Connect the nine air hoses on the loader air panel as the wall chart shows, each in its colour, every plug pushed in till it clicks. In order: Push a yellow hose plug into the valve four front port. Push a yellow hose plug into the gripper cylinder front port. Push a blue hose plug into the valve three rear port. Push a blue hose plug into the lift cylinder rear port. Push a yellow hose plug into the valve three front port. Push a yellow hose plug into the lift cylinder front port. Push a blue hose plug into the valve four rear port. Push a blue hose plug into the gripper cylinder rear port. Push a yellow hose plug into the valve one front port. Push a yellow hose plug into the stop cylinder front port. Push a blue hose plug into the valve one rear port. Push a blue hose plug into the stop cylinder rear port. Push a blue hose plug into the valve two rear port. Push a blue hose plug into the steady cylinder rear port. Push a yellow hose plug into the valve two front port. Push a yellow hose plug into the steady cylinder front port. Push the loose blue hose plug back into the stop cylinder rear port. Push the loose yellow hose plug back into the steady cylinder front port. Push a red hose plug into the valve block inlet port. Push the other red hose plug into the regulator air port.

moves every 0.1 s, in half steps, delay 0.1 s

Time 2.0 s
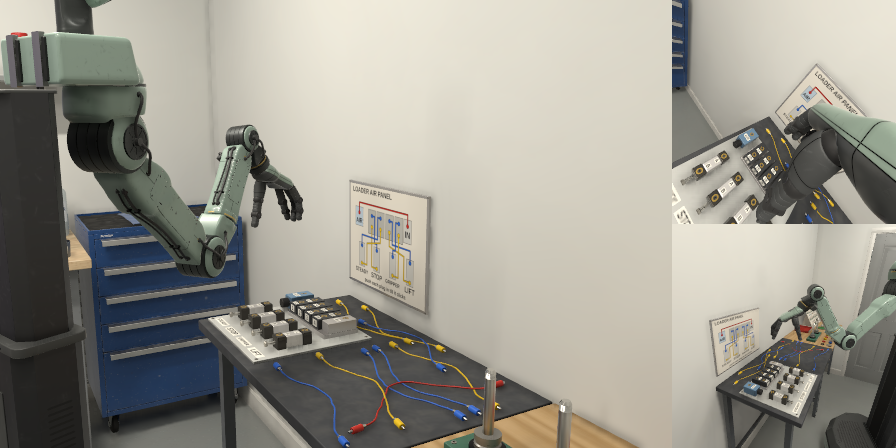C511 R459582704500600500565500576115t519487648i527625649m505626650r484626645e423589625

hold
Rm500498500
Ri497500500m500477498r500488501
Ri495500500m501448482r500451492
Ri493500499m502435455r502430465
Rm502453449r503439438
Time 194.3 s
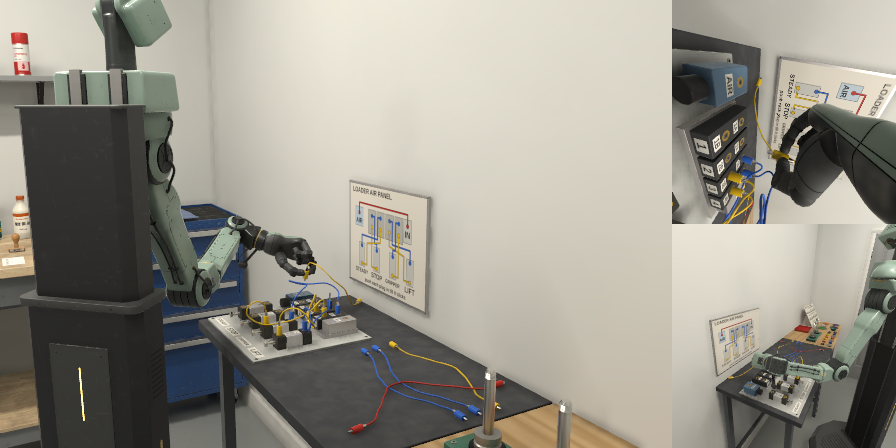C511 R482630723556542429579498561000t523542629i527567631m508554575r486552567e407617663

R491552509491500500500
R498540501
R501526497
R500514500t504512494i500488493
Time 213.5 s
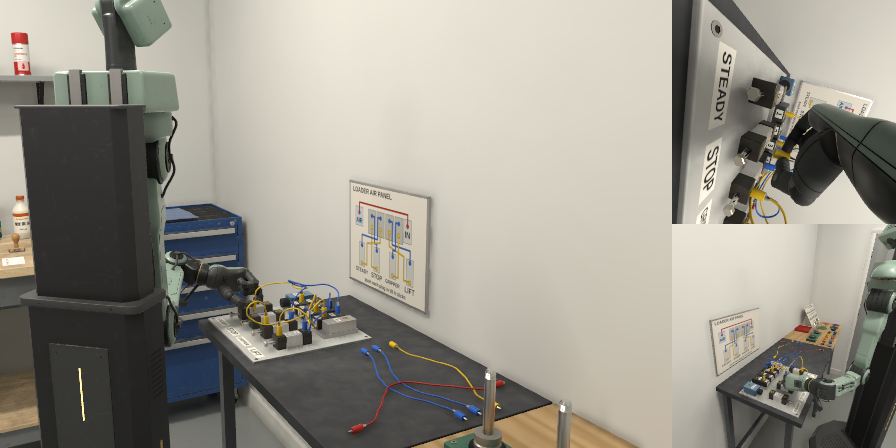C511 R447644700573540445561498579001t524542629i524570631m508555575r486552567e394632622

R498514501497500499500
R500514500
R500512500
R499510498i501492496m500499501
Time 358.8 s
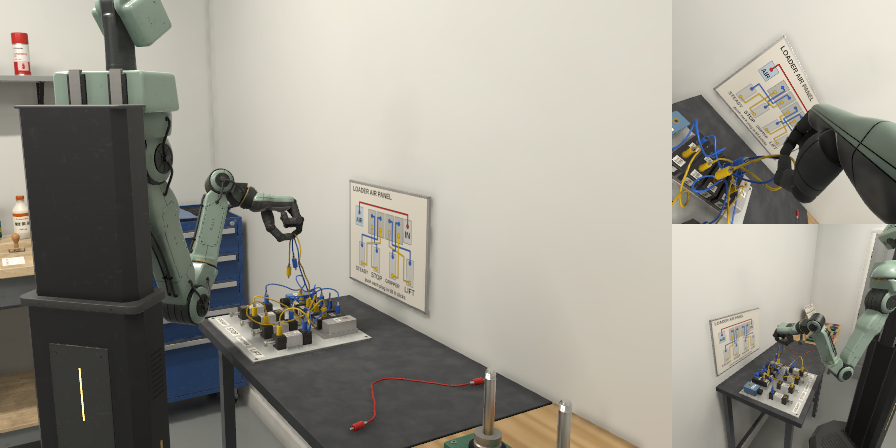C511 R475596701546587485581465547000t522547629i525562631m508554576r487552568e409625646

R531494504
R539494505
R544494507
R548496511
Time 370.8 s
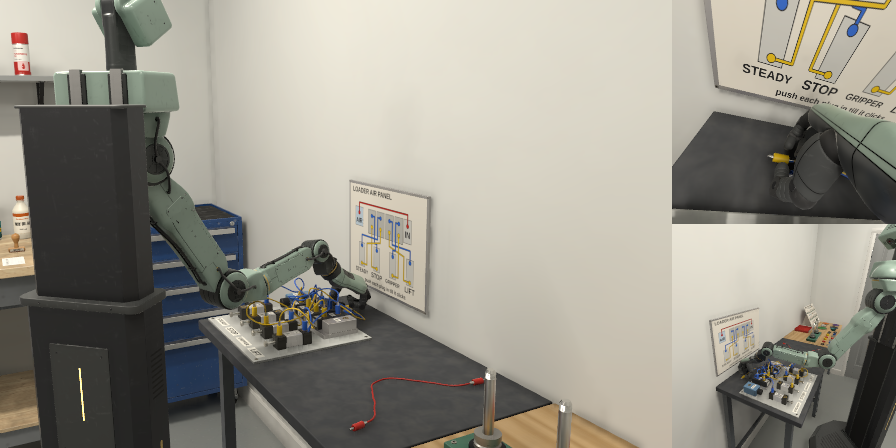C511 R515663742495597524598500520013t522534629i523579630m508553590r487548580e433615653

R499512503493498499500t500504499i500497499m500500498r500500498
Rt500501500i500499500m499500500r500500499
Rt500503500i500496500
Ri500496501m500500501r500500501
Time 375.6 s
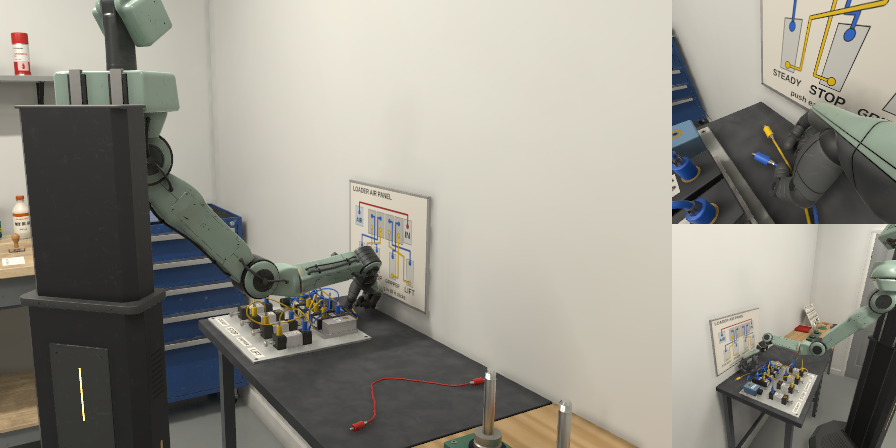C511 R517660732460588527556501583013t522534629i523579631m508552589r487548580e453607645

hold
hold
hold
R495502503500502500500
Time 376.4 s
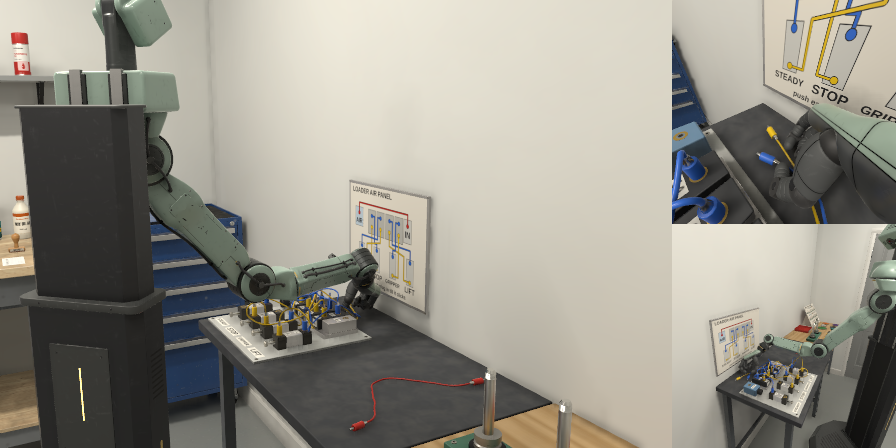C511 R514659733462587530563500578013t522534629i523579631m508552589r487548580e448611643

R489500505501510502500
R496500505500506500500
hold
hold
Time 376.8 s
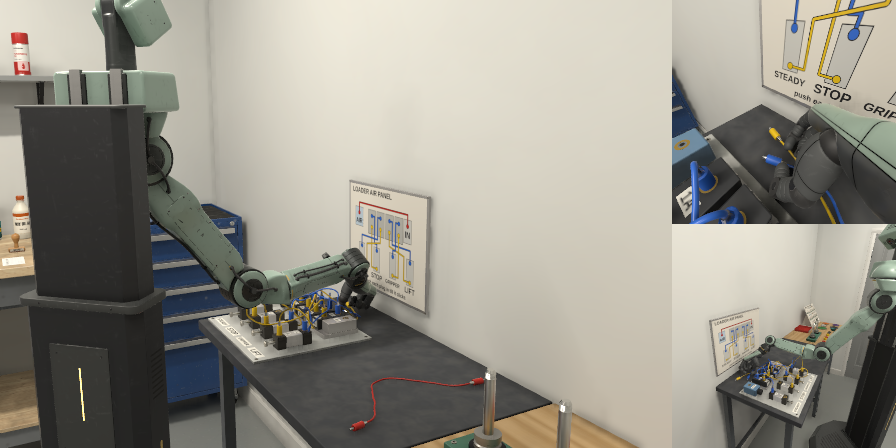C511 R513659734464587533567500575013t522534629i523579631m508552589r487548580e445613643

hold
R493512504
R487522509i500498500
R488526511t500503500i500497500
R492522506499498498500t501502499i501496499m500500499r500500499
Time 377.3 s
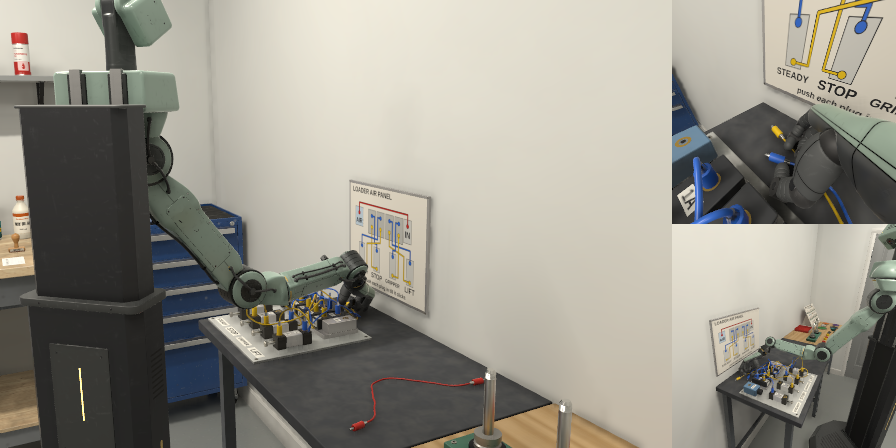C511 R511662735463587533566500575012t522534629i523578631m508552589r487548580e444614643

R496514502t501500500i500499500m500500501r499500500
Rt500503500i501496500r500500501
Rt499504501i500496501m500500501r500500501
Ri501495500
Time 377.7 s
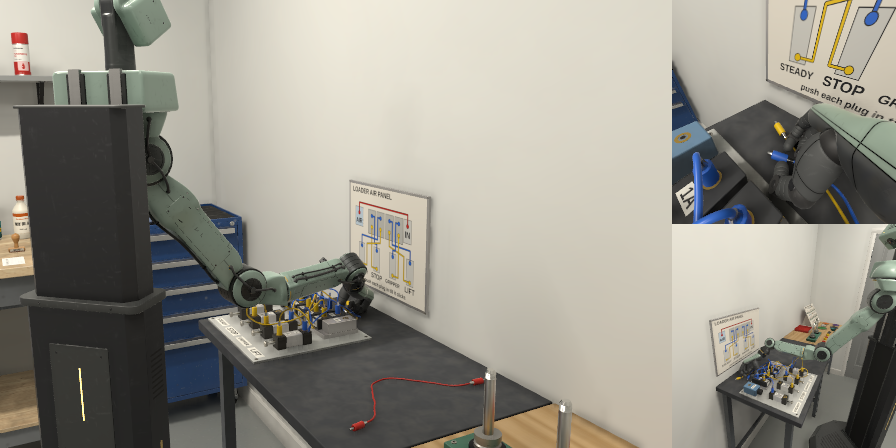C511 R511664736464588532566500575009t524535629i524574631m508552590r486548580e444613644

Rt498504500i500495500
Rt499502500i501495500
Rt499497500i500499500
Rt500504498i501493497m500500497r500500498
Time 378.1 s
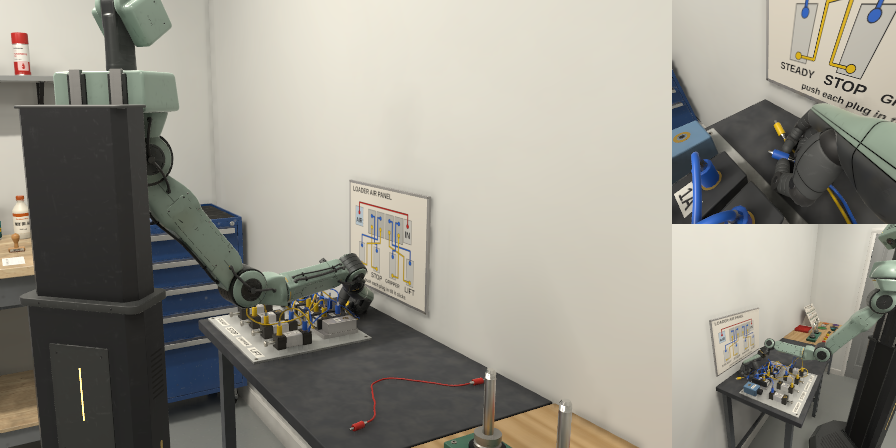C511 R511664736464588532566500575002t523540629i524569631m508552590r487548580e444613644

Rt501511495i502488493m500499496r500500496
Rt501514494i503485492
Rm500500496r500500496
R497500499m500500496r500500497
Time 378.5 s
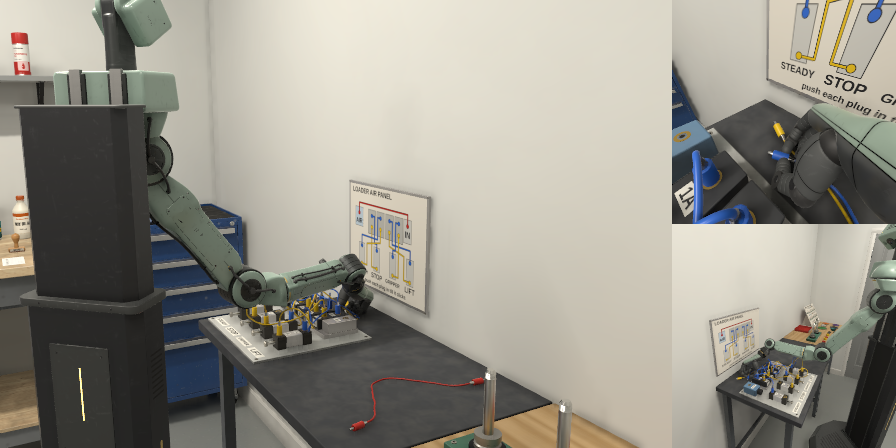C511 R511664736464588532566499575000t523541628i527568630m508551586r487548577e444614643

R496490500t501514494i499486492m500500496r500500497
R498474501m500500496r500500497
R501456502t502511495i498489495m500500496r500501497
R500454500t502507497i496493497m500500496r500501497
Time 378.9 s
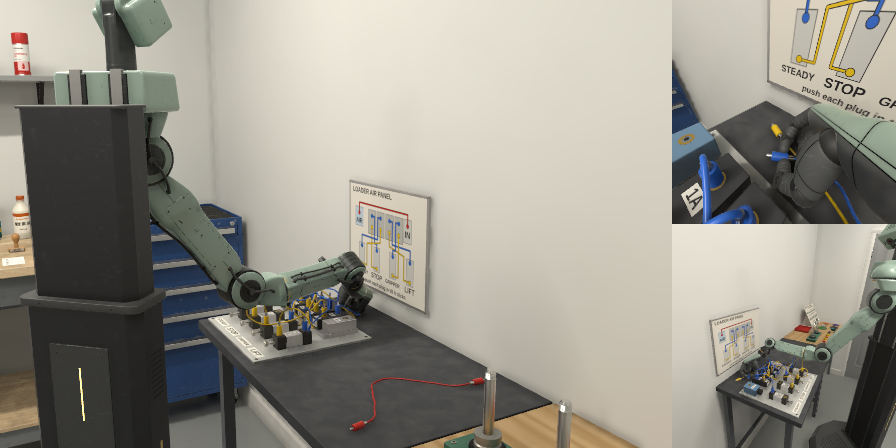C511 R510660736464588532566500575000t521541629i529566630m508552581r487548573e443614643

R500464500t502508496m500500497r500501497
R500480500t502509495i499491495m500501498r500501497
R500492500t502509496i502492496m500501498
Rt502507497i501493496m500502499r500501498
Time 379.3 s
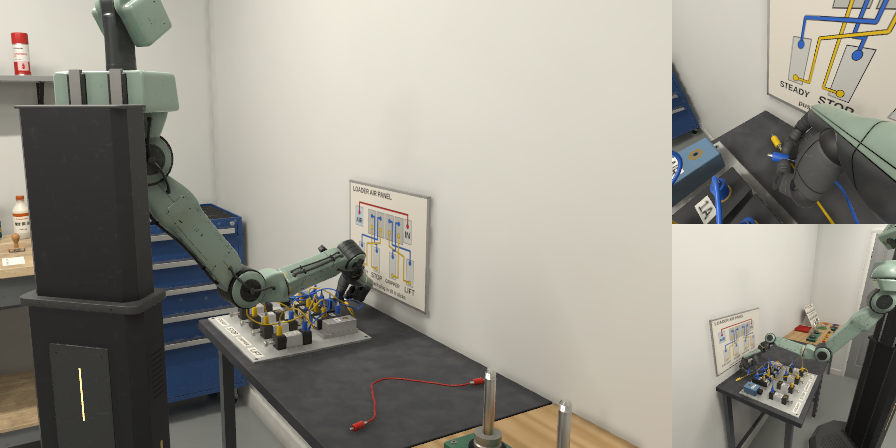C511 R510654736464588532566500575000t521540629i525567631m508552577r486550569e444614643

Rm500502499r500502499
hold
R497490499497500495500
R492472497494498483500
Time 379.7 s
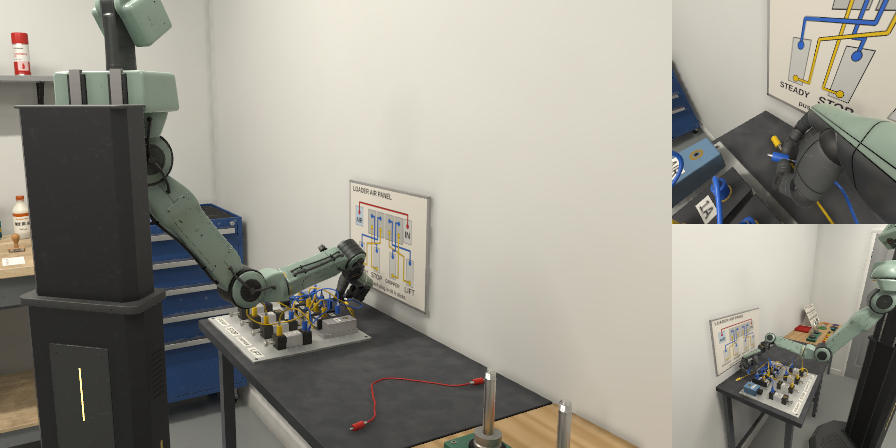C511 R510654736464588532566500575001t521540629i525567631m508554576r486552567e443614643

R487452496489496470500t501508496i501492496
R480434492484498461500t501510496i502491495
R475424490483498457500t501512495i502489494
R472416489481502454500t502513494i502488493
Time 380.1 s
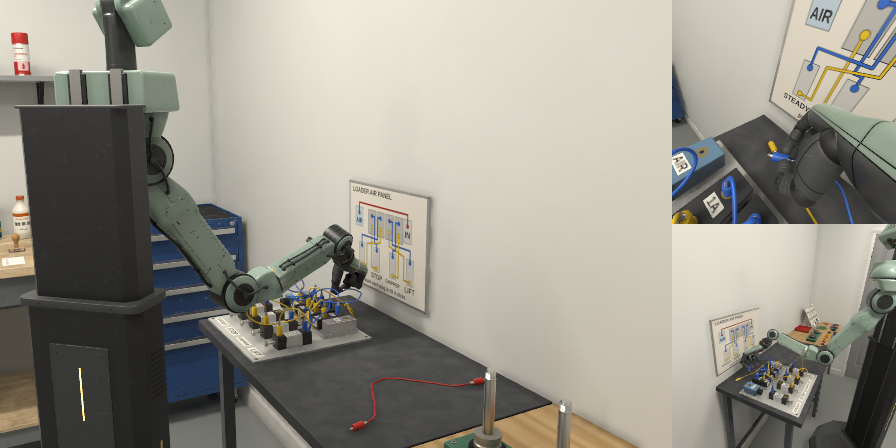C511 R508642734487596523564490577001t521540629i525567631m508554576r486552567e435618643

R469404487480508452500t503514493i503486492
R460404482476512454500t503515492i503485491
R445418476474514457500
R434436471474518462500
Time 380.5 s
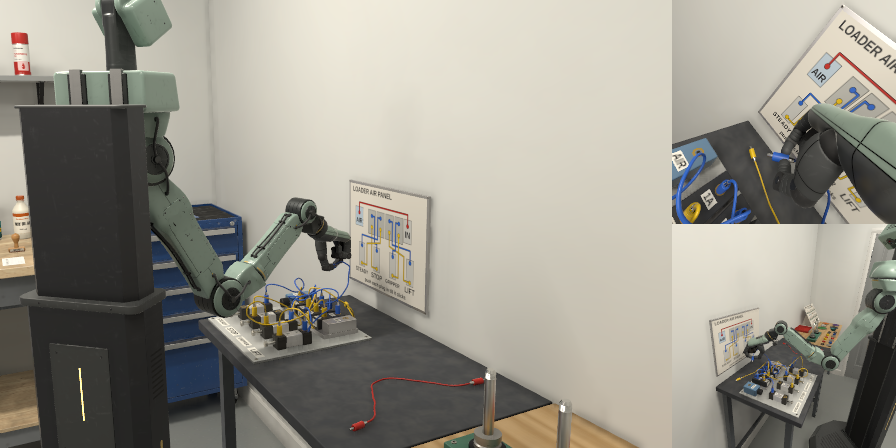C511 R501622730523597507563479575001t521540629i525566631m508554576r486552567e425621647

R420460462474520466500i502486491
R407484453470520473500
R405508454465520475500
R412526460459522476500
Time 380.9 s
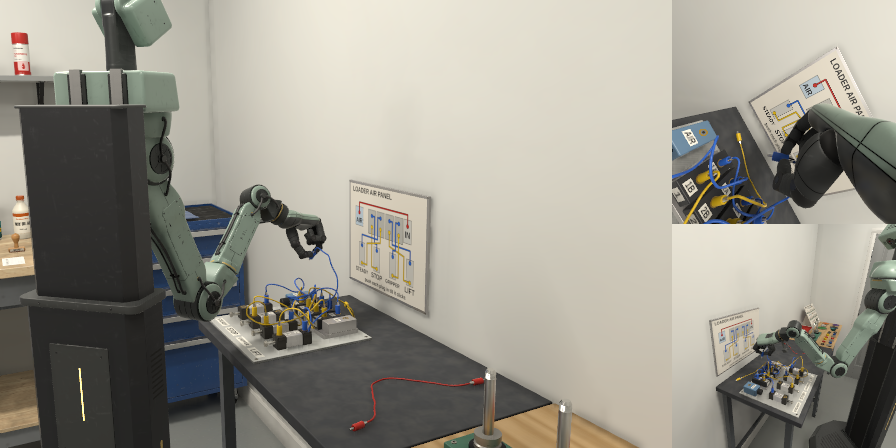C511 R486614721544589487568477570001t521540629i525566631m508554576r486552567e414624646

R418542463454524476500
R428562469447524475500
R443574475447520475500
R461576484459514481500
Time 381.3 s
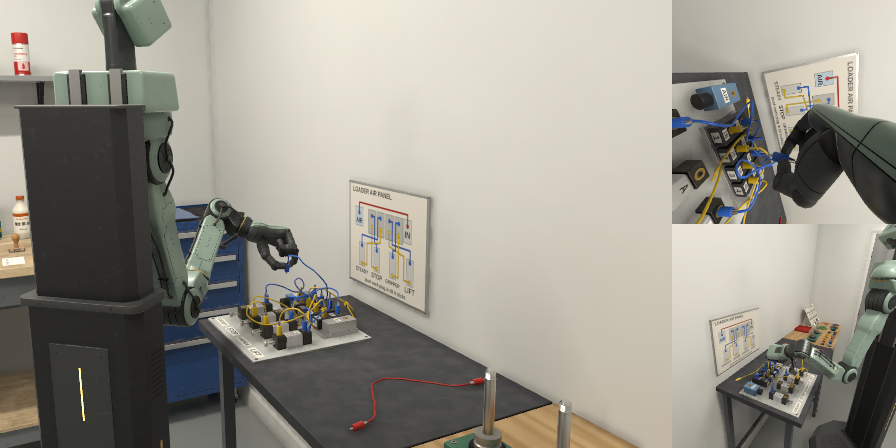C511 R467624710555565448576487563001t521540629i525566631m508554576r486552567e400627643

R478572491474508489500
R491564496489504497500
R499554498
R500538500t501515493
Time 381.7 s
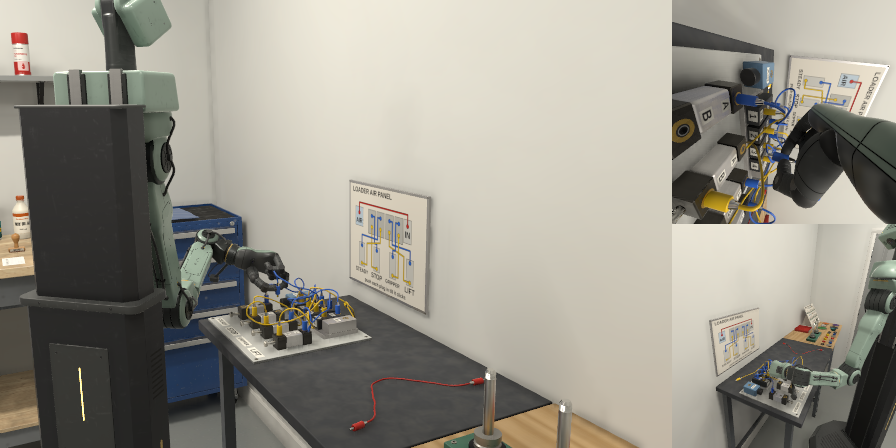C511 R463638708556551435579491561001t521540629i525566631m508554576r486552567e399627641

R500522500t503516493i503486492
R500510500t503511496i502490495m500500499
Rt502508497i501493497
hold
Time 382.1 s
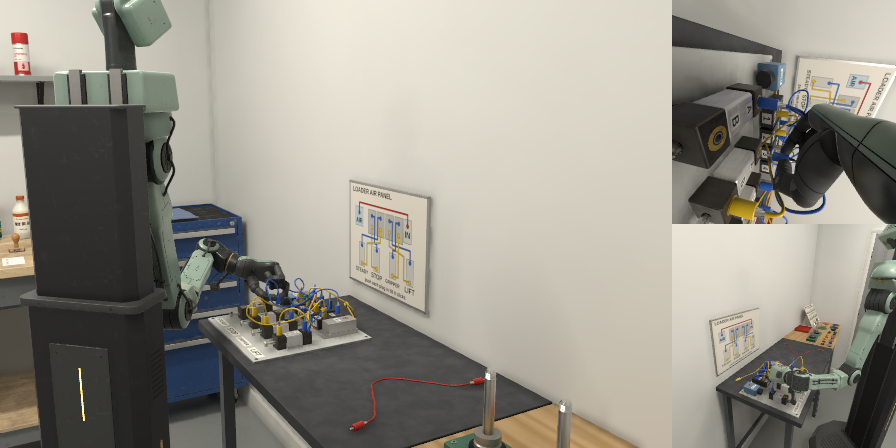C511 R463643708556552435579491561001t521540629i525566631m508554575r486552567e399628641

hold
R496500506499500498500i502492496m500500501
R493500513
R490502516498500496500
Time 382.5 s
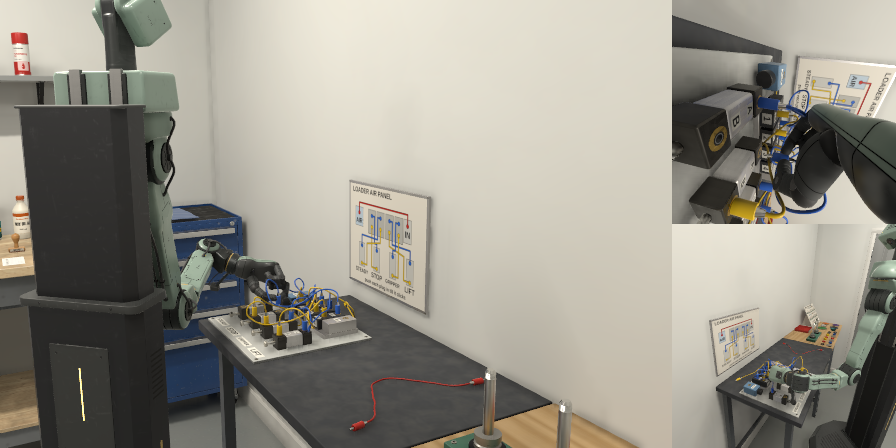C511 R463643709556551435579491561001t521540629i525567631m508554575r486552567e399627642

R490506516
R496510509499500498500t502509496i501491495
R501512497t502511495i501490494
R505508488t502512494i501489493
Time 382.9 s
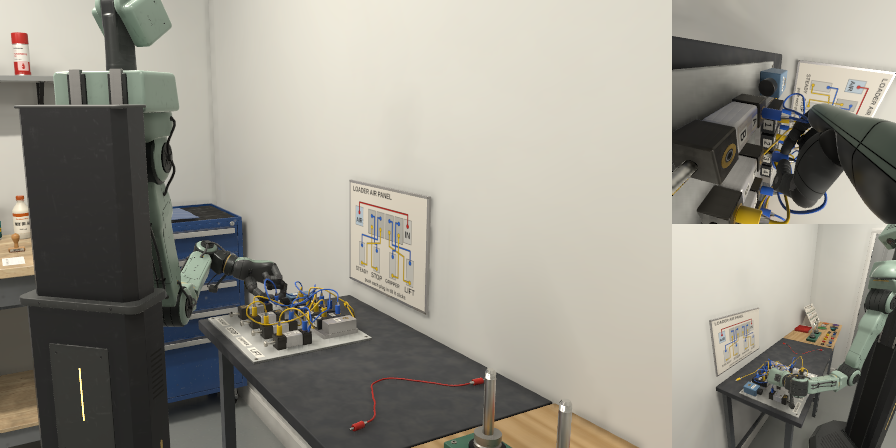C511 R462644711557549434579490561001t521540629i525566631m508554576r486552567e398627643

R506502486t502513494i502488493
R507498487t503514494
R506500490
R504500494t502510496i502491495m500500499
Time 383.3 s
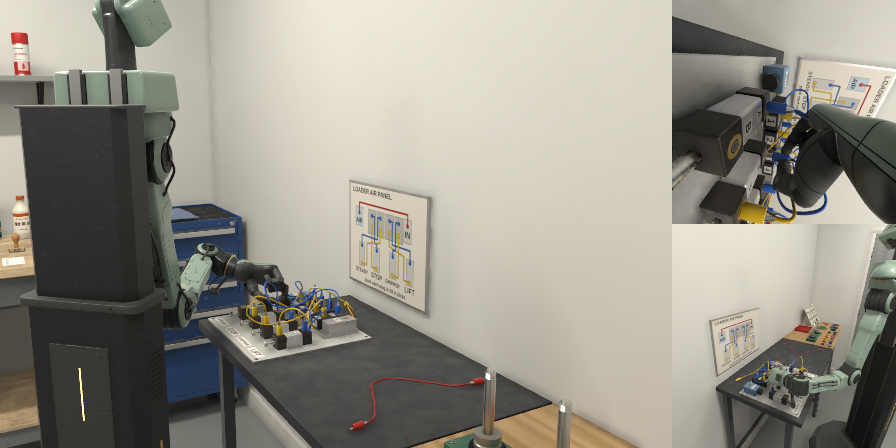C511 R463645709557549434579490561001t521541629i525566631m508554576r486552567e398628641

R501500497t502508497i502492496
hold
Ri501492496
Rm500500501
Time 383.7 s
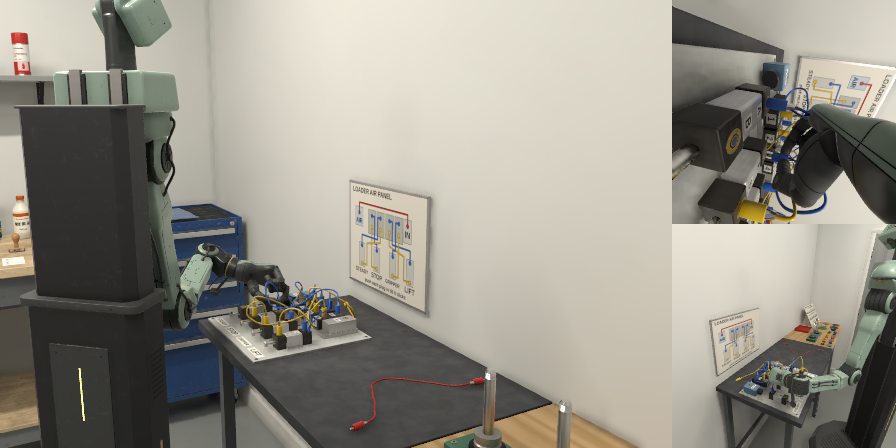C511 R463645708557549434579490561001t522540629i525567631m508554575r486552567e398628640

R500502500
R499506503
R499510503
R500512500t502510496i502491495
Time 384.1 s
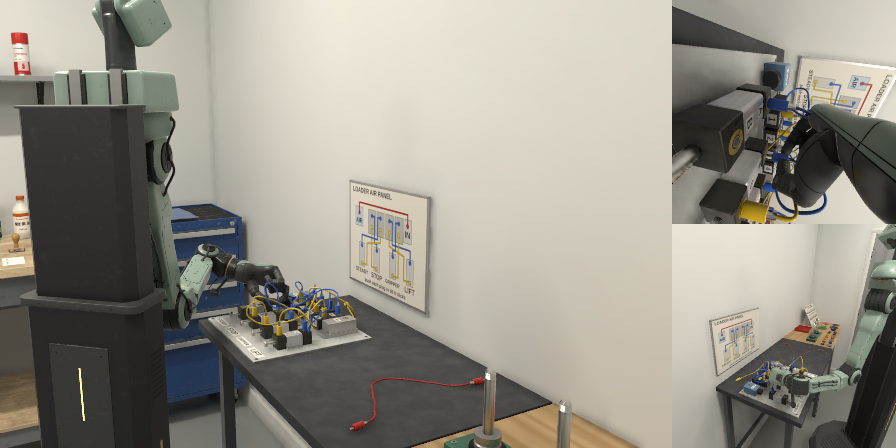C511 R463646708557549434579490561001t522540629i525567632m508554576r486552567e398628641

R500510500t502511495i502490494
R500508500t502513494i502488493
Rt503514493i503487492
Rt503516492i503485491
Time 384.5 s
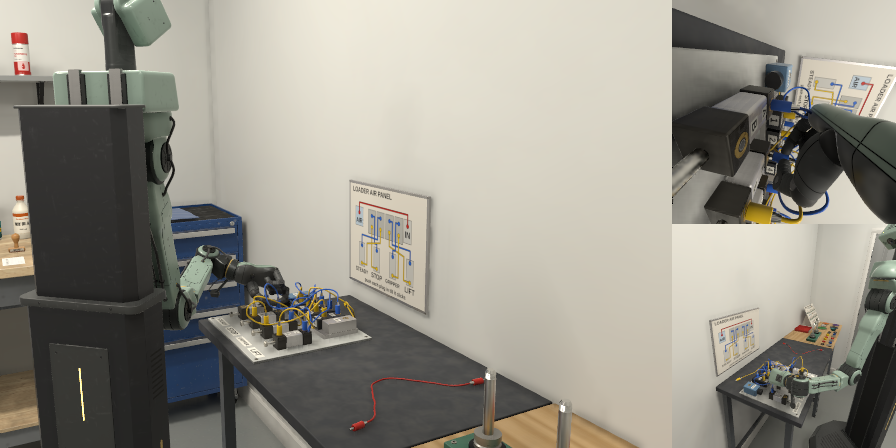C511 R463647708557550435579489561001t521541629i524567631m508554576r486552567e398628641

hold
Ri498484490
R499508498t505520490i501480487
R500512500t506521489i503479486
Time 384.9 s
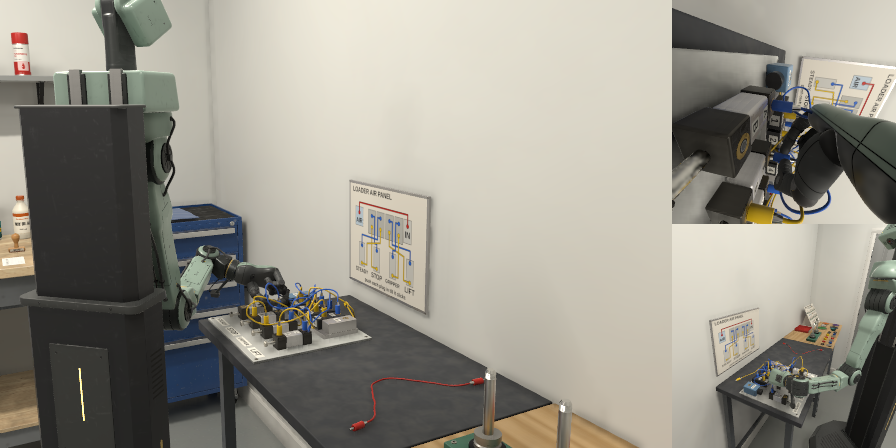C511 R463647708557550435579490561000t520541629i526567632m508554576r486552567e398628640

R502518499
R502526499
R501528497
hold
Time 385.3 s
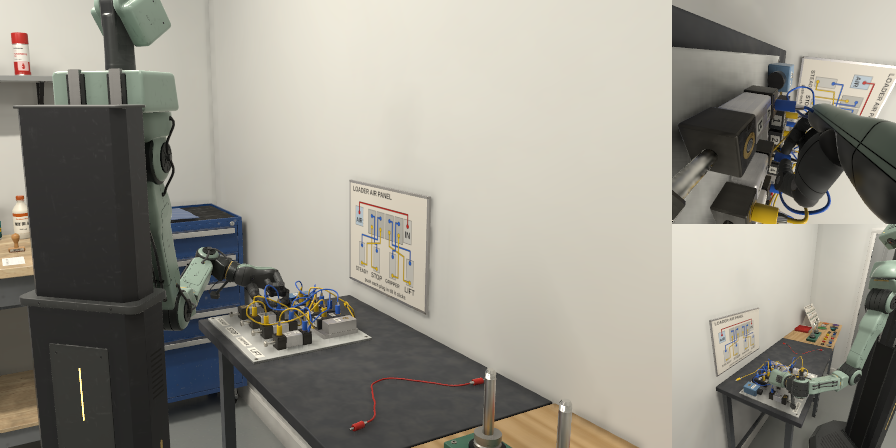C511 R463649708557551435579489561000t519542628i525567632m508554576r486552567e398628640

R502512499
R502506499
R502502499
hold
